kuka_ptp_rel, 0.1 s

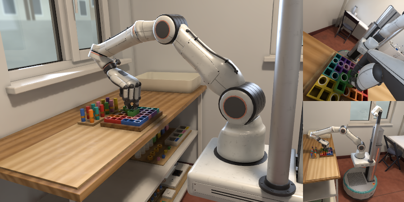R joints 11 42 66 -63 143 115, 571 -148 72, -5 0 -100, -100 5 5, 0, tips 21 54 176, 23 77 178, 9 64 89, -14 61 80, -31 59 72. Torso joints 355. Base. Camera -63 840 426, 46 -85 -27, -89 -46 -5

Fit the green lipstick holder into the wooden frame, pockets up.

PTP_REL {A1 -0.06, A2 0.24, A3 0.18, A4 0.70, A5 -0.85, A6 0.76}
